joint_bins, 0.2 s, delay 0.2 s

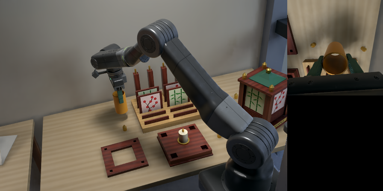R joints -31 58 51 0 71 -59, 666 284 127, 0 0 -100, 100 0 0, 58. Torso joints 450. Camera -479 452 899, 80 -20 -56, -31 -95 -10

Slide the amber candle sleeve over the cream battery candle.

129 103 166 128 115 129 117 128
